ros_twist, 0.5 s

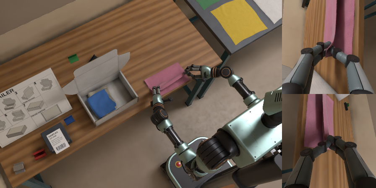R 533 -104 846, 66 61 -44, 56 0 83, 0, tips 0 -3 145, 12 3 148, -12 5 147. L 538 110 845, 71 -50 -49, -57 1 -82, 0, tips 0 7 146, 12 -2 146, -12 -5 148. Base. Camera 76 652 2476, 28 -25 -93, -56 -83 6

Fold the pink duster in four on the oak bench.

right_twist: {linear: {x: -0.032, y: 0.007, z: -0.027}, angular: {x: -0.01, y: 0.17, z: 0.00}}
right_gripper: {position: 0.000}
right_thumb: {thumb_x: 0.000, thumb_y: 0.000, thumb_z: 0.000}
right_index: {index_x: 0.000, index_y: 0.000, index_z: 0.000}
right_middle: {middle_x: 0.000, middle_y: 0.000, middle_z: 0.000}
left_twist: {linear: {x: -0.013, y: 0.009, z: -0.027}, angular: {x: -0.01, y: 0.16, z: 0.00}}
left_gripper: {position: 0.000}
left_thumb: {thumb_x: 0.000, thumb_y: 0.000, thumb_z: 0.000}
left_index: {index_x: 0.000, index_y: 0.000, index_z: 0.000}
left_middle: {middle_x: 0.000, middle_y: 0.000, middle_z: 0.000}
cmd_vel: {linear: {x: 0.000, y: 0.000}, angular: {z: 0.000}}
